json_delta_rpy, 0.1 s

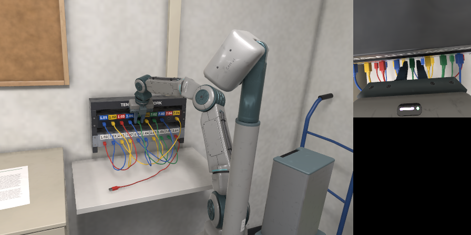R 710 -53 231, 41 -12 -90, -29 -96 -1, 23. Base. Camera -417 627 660, 74 -61 -30, -62 -78 5

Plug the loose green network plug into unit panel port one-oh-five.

{"arm": {"position": {"x": -2.7, "y": 1.2, "z": 3.9}, "rotation": {"roll": 0.0, "pitch": -0.1, "yaw": 0.3}, "grip": 0.25}, "base": {"forward": -0.3, "left": 0.0, "turn_left": 0.0}}
